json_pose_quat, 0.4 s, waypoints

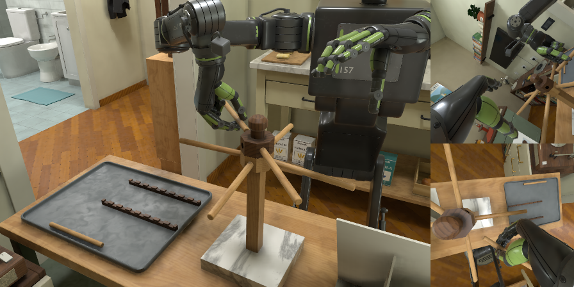R 419 -264 1105, -37 59 -72, 36 -62 -69, 8, tips 15 34 124, 23 57 126, 7 57 125, -10 42 57, -21 42 52. L 515 -57 1224, 55 -34 -76, -30 77 -56, 96, tips 15 12 123, 21 -106 124, 4 -106 125, -13 -107 122, -28 -104 102. Base. Camera 1123 -86 1430, -84 -27 -46, -30 96 -3
{"right": {"position": [0.419, -0.264, 1.105], "rotation": [0.359, -0.894, -0.246, 0.107], "gripper": 0.008, "thumb": [0.015, 0.034, 0.124], "index": [0.023, 0.057, 0.126], "middle": [0.007, 0.057, 0.125], "ring": [-0.010, 0.042, 0.057], "little": [-0.021, 0.042, 0.052]}, "left": {"position": [0.515, -0.057, 1.224], "rotation": [0.241, -0.229, 0.910, -0.247], "gripper": 0.096, "thumb": [0.015, 0.012, 0.123], "index": [0.021, -0.106, 0.124], "middle": [0.004, -0.106, 0.125], "ring": [-0.013, -0.107, 0.122], "little": [-0.028, -0.104, 0.102]}, "base": [0.000, 0.000, 0.000]}

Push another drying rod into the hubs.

{"right": {"position": [0.437, -0.254, 1.110], "rotation": [0.363, -0.893, -0.245, 0.108], "gripper": 0.000, "thumb": [0.016, 0.043, 0.122], "index": [0.023, 0.053, 0.124], "middle": [0.006, 0.053, 0.123], "ring": [-0.010, 0.043, 0.057]}}
